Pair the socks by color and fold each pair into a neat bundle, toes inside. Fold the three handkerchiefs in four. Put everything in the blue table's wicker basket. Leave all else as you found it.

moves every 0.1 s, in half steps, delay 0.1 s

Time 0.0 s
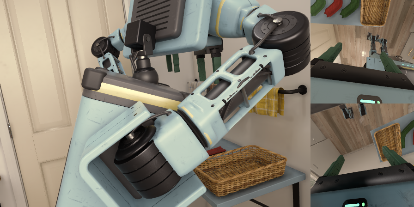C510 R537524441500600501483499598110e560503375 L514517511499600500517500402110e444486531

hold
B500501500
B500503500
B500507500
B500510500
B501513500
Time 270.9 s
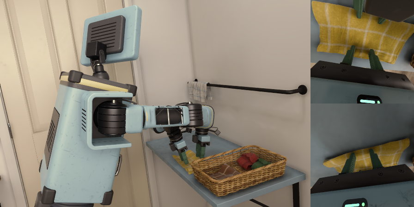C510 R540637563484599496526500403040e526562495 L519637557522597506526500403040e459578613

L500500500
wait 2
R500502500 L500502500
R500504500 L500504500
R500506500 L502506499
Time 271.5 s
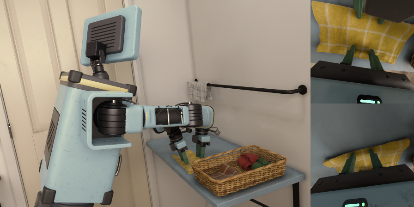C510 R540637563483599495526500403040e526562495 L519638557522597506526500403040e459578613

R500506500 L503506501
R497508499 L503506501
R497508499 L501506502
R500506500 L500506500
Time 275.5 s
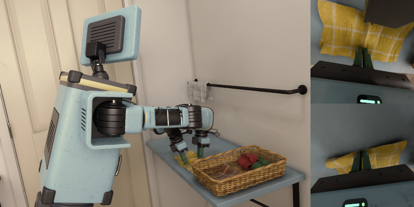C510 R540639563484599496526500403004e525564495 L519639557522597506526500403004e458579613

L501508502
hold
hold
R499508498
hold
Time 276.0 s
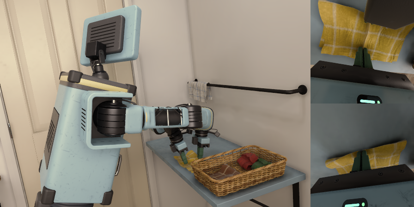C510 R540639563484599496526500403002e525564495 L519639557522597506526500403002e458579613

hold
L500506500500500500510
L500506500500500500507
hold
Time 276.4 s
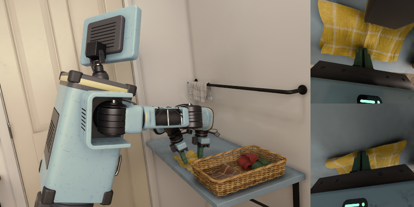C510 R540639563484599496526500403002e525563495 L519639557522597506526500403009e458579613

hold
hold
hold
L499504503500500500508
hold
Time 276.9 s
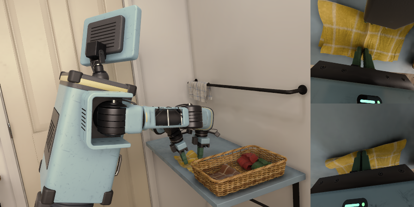C510 R540639563484599496526500403002e525563495 L519639557522597506526500403016e458579613

hold
L500506500
hold
hold
L500506500501500502508
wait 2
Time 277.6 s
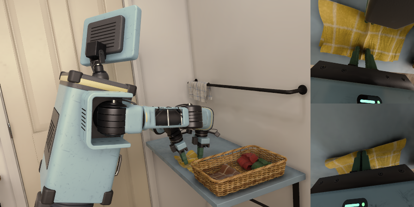C510 R540639563484599496526500403002e525563495 L519639558522597506526500403024e458579613

L500504500
L500504500500500500508
hold
hold
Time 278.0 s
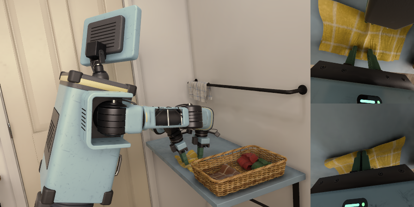C510 R540639563484599496526500403002e525563495 L519639558522597506526500403032e458579613

hold
L500504500498500501508
hold
hold
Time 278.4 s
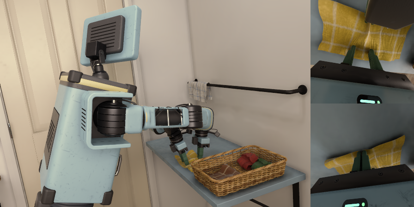C510 R540639563484599496526500403002e525563495 L519639558522597506526500404039e458579613

L499506498
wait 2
L499498498501500502500
L497490497500500506500
L491488493498500511500
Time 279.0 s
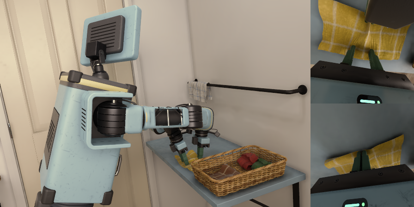C510 R540639563484599496526500403002e525563495 L519638557520598506526500404040e459579613

L484492491496500514500
L482498491496498514500
L485502493498498511500
L489508493498498507500
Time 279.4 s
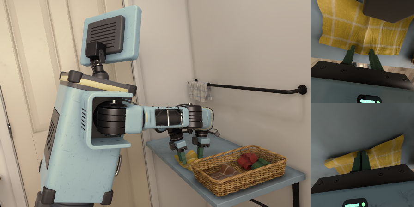C510 R540639563484599496526500403002e525563495 L515637555511599504527501404040e460579612

L494512496
hold
L500504500
hold
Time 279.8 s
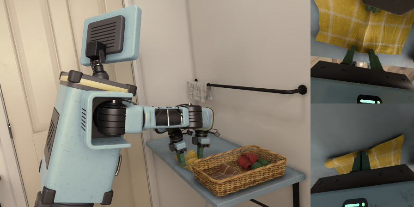C510 R540639563484599496526500403002e525563495 L515639555510599503528501404040e459580611

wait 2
L501504502
L501506502
L502508499
L502508499
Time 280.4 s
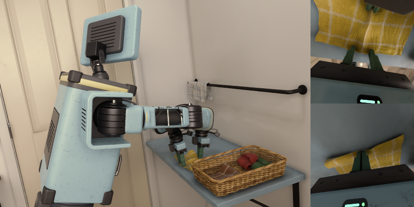C510 R540639563484599496526500403002e525563495 L515640555510599503528501404039e459580611

L500510500
hold
hold
L501508502
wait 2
L500508500500500500494
hold
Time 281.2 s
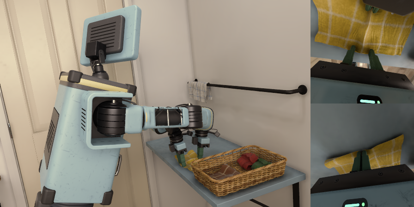C510 R540639563484599496526500403002e525564495 L515640555510599503527500404039e459580611

hold
hold
L501508502501500502496
hold
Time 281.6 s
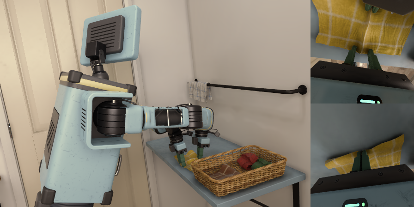C510 R540639563484599496526500403002e525564495 L515640555510600503527500404030e459580611

hold
L499506503
L499508503502500499495
hold
hold
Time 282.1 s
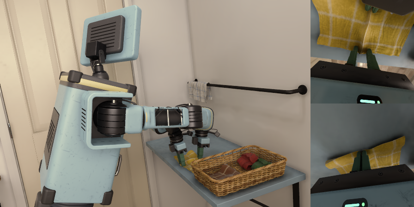C510 R540639563484599496526500403002e525563495 L515640555510599503527500404026e459580611

hold
L501508502501500502495
hold
hold
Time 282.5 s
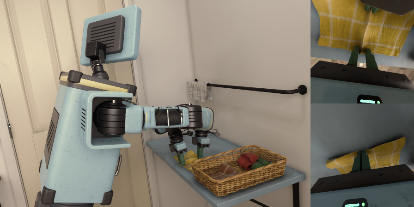C510 R540639563484599496526500403002e525563495 L515640555509600503527500404021e459580611

hold
L499508503500500500495
hold
hold
hold
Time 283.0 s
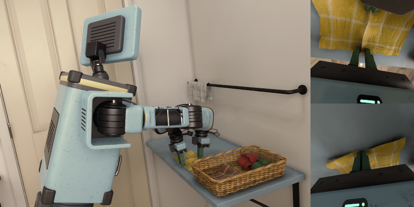C510 R540639563484599496526500403002e525563495 L515640555510599503527500404016e459580611

L499508503501498502495
hold
L499510503500500500500
hold
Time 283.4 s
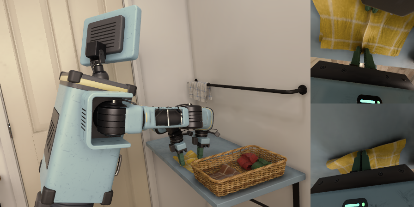C510 R540639563484599496526500403002e525563495 L515640555510599503527500404012e459580611

L499508503500500500497
L501508502501500502497
hold
hold
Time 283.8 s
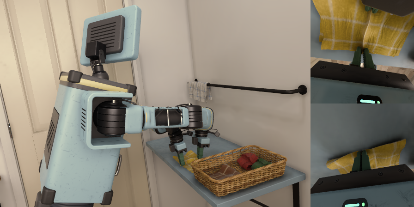C510 R540639563484599496526500403002e525563495 L515640555509600503527500404009e459580611

L498508501500500500497
hold
L500510500500500500505
hold
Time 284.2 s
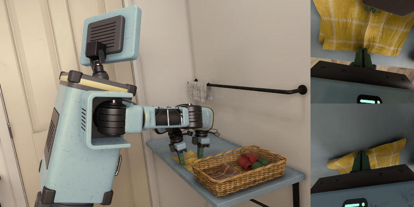C510 R540639563484599496526500403002e525563495 L515640555510599503527500404004e459580611

L498508501500500500495
hold
hold
hold
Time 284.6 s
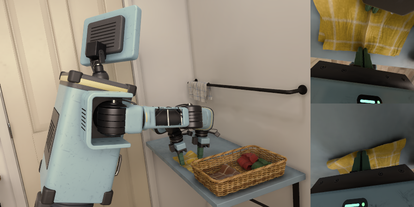C510 R540639563484599496526500403002e525563495 L515640555510599503527500404002e459580611

L500510500501500502500
hold
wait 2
R500502500 L500502500
R500494500 L500496500
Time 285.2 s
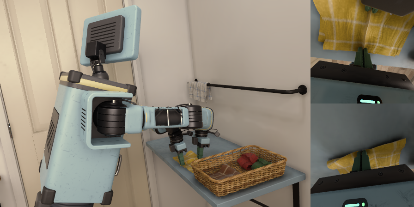C510 R540639563484599496526500403002e525564495 L515640555509600503527501404002e459580611

R500482500 L501484502
R500474500 L501474502
R500472500 L500472500
R500472500 L499472498
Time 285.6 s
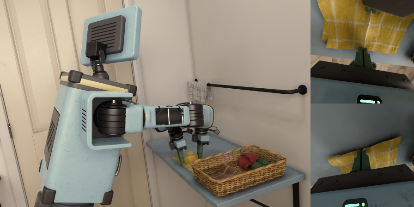C510 R540635563484599496526500403002e527561494 L515635555509600503527501404002e460578612

R500472500 L500472500
R499474498 L500474500
R500476500 L500476500
R500480500 L500478500
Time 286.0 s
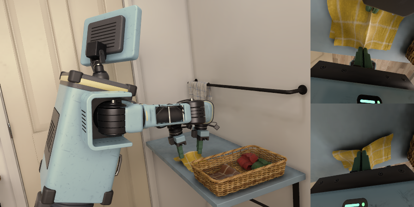C510 R540628563484599496526500403002e528558493 L515629555509600503527501404002e461576613

R500484500499500503500 L500484500
R500488500 L500490500
R500494500500500500500 L500496500
hold
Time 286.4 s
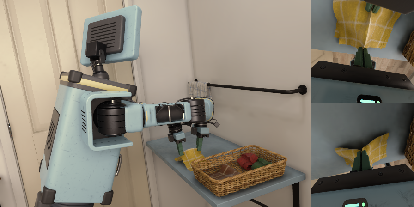C510 R540626563483598496526500403002e529557492 L515626555509600503527501404002e461575613

hold
R500502500 L500500500
R500500500 L500498500
R500490500 L500490500502498499500
R500478500503498501500 L500480500503498501500
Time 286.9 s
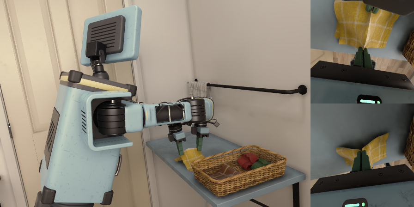C510 R540625563483599496526500403002e529556492 L515625555509599504528501404002e461574613

R500468500507498502500e512478487 L499468498505498502500
R500464500507498502500 L501462497507498502500
R499464503508498504500 L501462497507498502500
R499468503510498503500 L500468500510498503500e518470492
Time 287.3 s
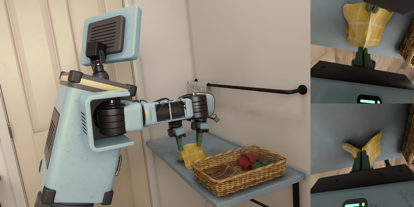C510 R540617563482598500527505404002e531552489 L515618555508599508529506404002e464570611

R499470503515498506500 L501470502515498506500e525456487
R499472503517496507500 L501472502519496506500e529446481
R499476503520496508500 L500476500522496507500e530444477
R499478504522496507500 L498478501520496508500e529446473
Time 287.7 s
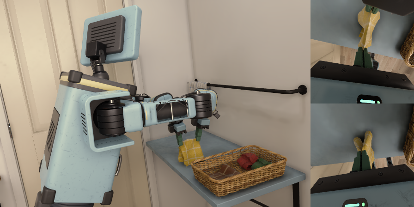C510 R540611564478597512529518406002e534550482 L515612555504598522530520407002e470559607

R498482505522496507500 L498480501520496508500e524454472
R497484503517496507500 L500484500517496507500e520464472
R499490503513498506500 L500488500514498504500e516472478
R501494502510500503500 L500492500510498503500e510478486
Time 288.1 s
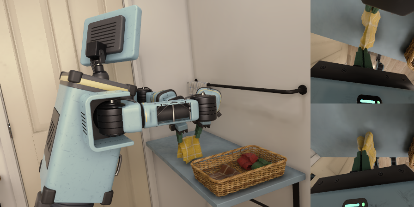C510 R540607564473593524530532410002e537552476 L515608555499594534532533411002e475551602

L500498500e506488492
hold
hold
hold
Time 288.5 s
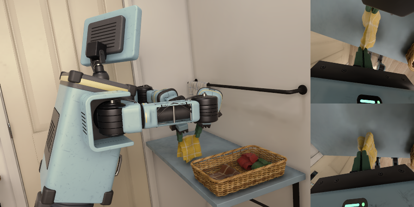C510 R539607565473593526530534411002e537552475 L515608555497593536532535412002e475549601

hold
hold
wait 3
B500499500
B501496499
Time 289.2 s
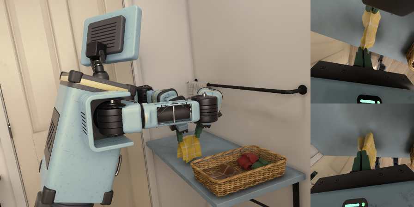C510 R539607565473593526530534411002e537552475 L515608555497593536532535412002e476549600

B502490497
B503483495
B504477493
B504472492
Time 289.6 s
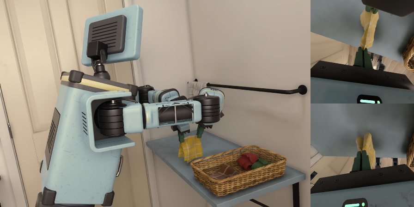C510 R543607559473593526529534410002e541552468 L518608550498593535531534411002e481549594

B505469491
B506467491
B506466491
B506466490
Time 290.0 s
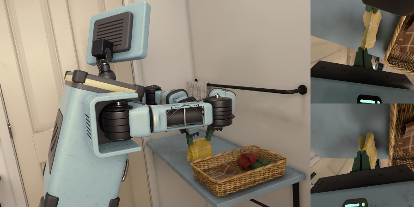C510 R553607544474593527527534410002e548552453 L528608536499593536528535411002e492549581

B505467490
B505470491
B504474493
B503480494
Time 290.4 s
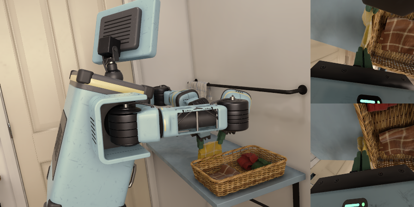C510 R563607528474593528524534409002e555552438 L538608521500593536526535410002e502549568

B503485496
B502491497
hold
hold
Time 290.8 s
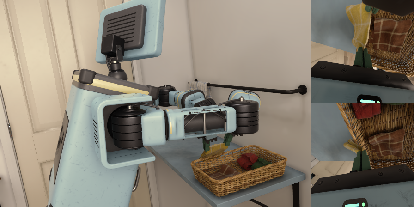C510 R567607522475593528523534409002e557552433 L541608515500593536525535410002e506549563

hold
hold
hold
hold
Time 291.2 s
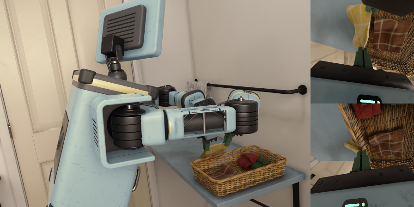C510 R566607523475593528523534409002e557552434 L541608515500593536525535410002e505549563

hold
hold
R499504492 L499504492
R497508484500498500500 L498508482500498500500e507490485
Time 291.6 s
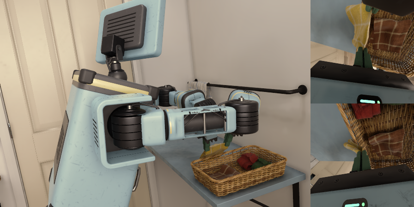C510 R566608522475593528523534409002e557552433 L541608515500593536525534410002e506550563

R495512474500496500500 L496512472e512480473
R496514470500496500500 L496512465500496500500e512478468
R497514467503496501500 L498514465e513480464
R497516467501496502500 L500518464500496500500e511494464
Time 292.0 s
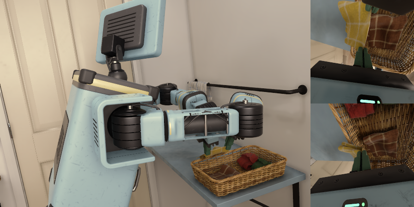C510 R565611516474593528526534410002e558554427 L540611508499593536527535410002e508545556

R499514466498496501500 L502516463499496498500
R501516466497496499500 L502516463497498499500
R501518466497496499500 L504516463497498499500
R505516466497496499500 L506516462497496499500
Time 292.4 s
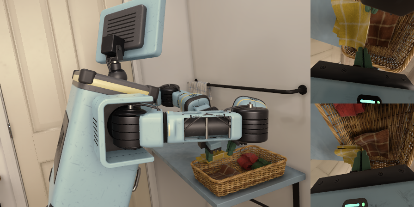C510 R565614508474593526528533410002e559555420 L541614500499594535530533411002e510548549

R505518466497496499500 L504518463497496499500
R506520468496496499500 L505518466495498498500
R505524471496498499500 L507524470495498498500
R506528475495500498500 L506528475495500498500
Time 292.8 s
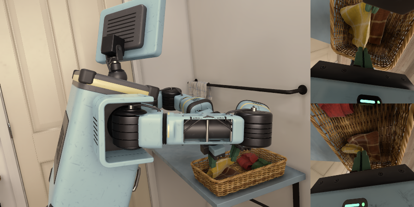C510 R567618501474594522531530410002e559557416 L542619492499595532532530410002e511551543

R507532477493500498500e499502492 L507532477495500498500
R507532478493500498500 L505534477493500498500
R507532483495500498500 L505534483495500498500
R504530486 L506530487
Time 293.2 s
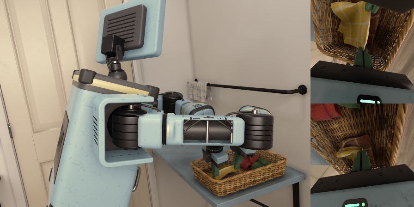C510 R568626497475595518531525408002e559559415 L543626487501596528533526409002e511556540

R503524490497500499500 L503522490497500499500
R502516493 L502516493
R499508498
hold
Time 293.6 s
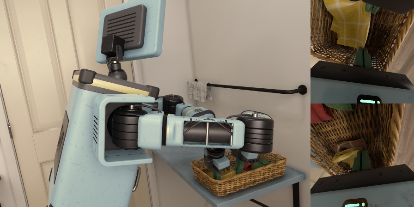C510 R569629495476596517531524408002e558560414 L544630486501596527533525409002e511559538

L500500500
hold
R502500499500500500510 L500500500500500500510
R503498497500500500509 L502498495
R504496492500500500517 L505498490498500501521
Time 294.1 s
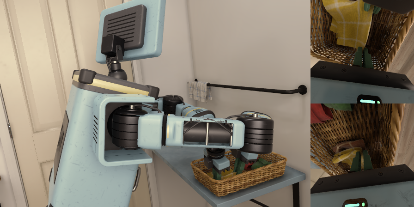C510 R569629495476596517531524408011e558560414 L544630485501596527533525409012e511559538

R504494486 L506496487
R506492485498500501514 L506492485497500499504
R506486485496500499500 L504486486496500499500
R504482488495500498500 L505482490495500498500
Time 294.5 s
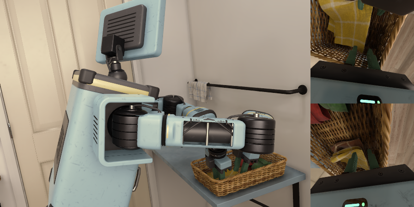C510 R570627492476596515531523408029e558559412 L545628482501597524533523408029e511558536

R504482492495500498500 L502480495495500498500
R501482497495500498500 L501480497495500498500
R500480500495500498500 L499482498496500499500
R502480499496500499503 L499482498496500499503
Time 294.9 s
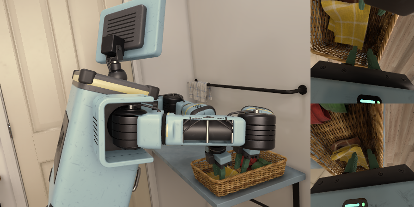C510 R570623491478597512532519407029e559556412 L546624481503598521533519408029e511556538

R502482499496500499500 L500480500495500498500
R503482501495500498500e503480509 L500480500495500498500
R503480501495500498500 L500480500495500498500
R504478501493500498500 L499480498496500499500
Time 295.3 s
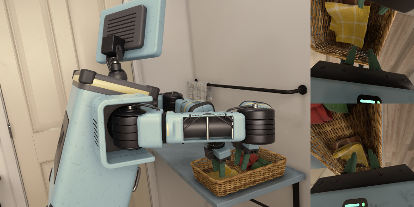C510 R571619491479597508532515406032e559553414 L545619481505598517533515407032e511555541

R504478501 L500480500496500499500
R503480503496500499500 L500480500495500498500
R504482501496500499500 L499480498495500498500
R503482503495500498500 L498482501496500499500
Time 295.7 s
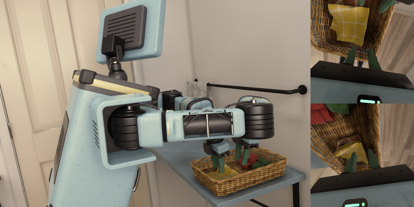C510 R572614491480598505532511406032e560550416 L545615481506599513533511406032e511553544

R503486501 L498488501
R503490501 L500492500497500499500
L500496500
L500498500
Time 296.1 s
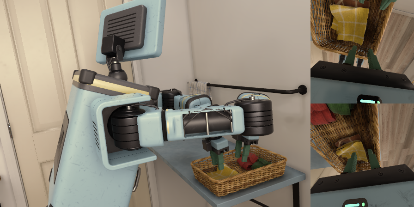C510 R572612491481598503532509406032e560549417 L545613481506599512534509406032e511552545

hold
hold
R510492499499506496503 L501500521501500502496
R521486495497514491504 L500502542501500502487
R532478493495524487500 L500502561499500503500
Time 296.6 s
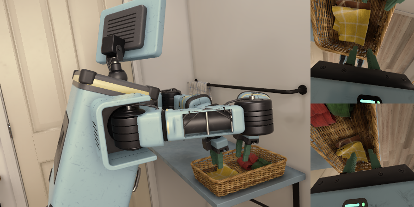C510 R574610491484599503527507404036e560548416 L545613486506599512533509406019e510552549

R537474491494530483500 L500504572499500503491e482496563
R537474491493532481500 L499506570499498503500e481494560
R532478493494532483500 L498506560
R524482496499532484503 L497508547499500503500
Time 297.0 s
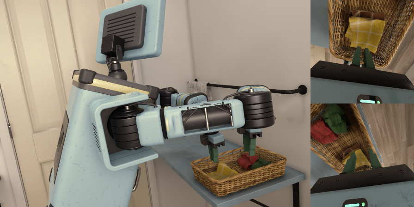C510 R582605489497600501505501400036e560543416 L545614500504599511534509406010e506552562

R521482499505532483500 L499508540501500502497
R518484502509530484500e499480484 L499510534
R516484503511530483500 L498514530
R514484504514530485500 L498516530
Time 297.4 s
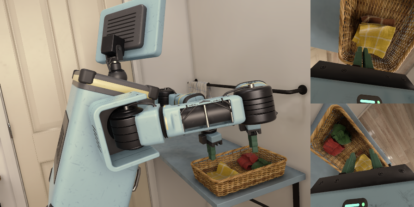C510 R586601489511599506481508402039e559539412 L545616508503599511534509406005e503553568

R514488504512530485503 L499518528500500500495
R514486504511530483500 L500516523
R513488502511532483500 L498518520
R511490500514532485500 L499518515
